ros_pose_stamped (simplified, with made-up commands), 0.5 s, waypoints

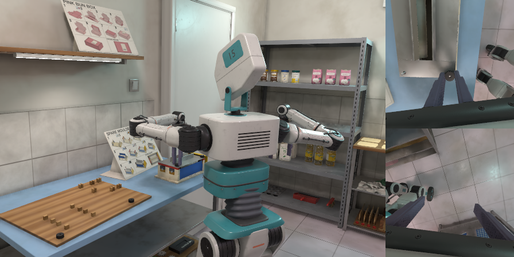R 220 -439 172, 0 0 -100, 0 -100 0, 128. L 474 83 117, 0 0 -100, -81 -58 0, 24. Base. Camera -1027 819 635, 86 -47 -19, -48 -88 3
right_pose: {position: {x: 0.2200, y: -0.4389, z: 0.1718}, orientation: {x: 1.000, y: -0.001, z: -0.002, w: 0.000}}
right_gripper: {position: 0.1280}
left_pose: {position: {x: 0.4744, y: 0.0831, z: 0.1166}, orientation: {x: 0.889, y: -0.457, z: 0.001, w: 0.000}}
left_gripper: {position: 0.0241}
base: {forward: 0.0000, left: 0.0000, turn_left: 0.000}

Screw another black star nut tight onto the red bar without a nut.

right_pose: {position: {x: 0.2200, y: -0.4389, z: 0.1718}, orientation: {x: 1.000, y: -0.001, z: -0.001, w: 0.000}}
left_pose: {position: {x: 0.4736, y: 0.0828, z: 0.1156}, orientation: {x: 0.889, y: -0.457, z: 0.001, w: 0.000}}
left_gripper: {position: 0.0391}
base: {forward: 0.0003, left: -0.0001, turn_left: 0.000}
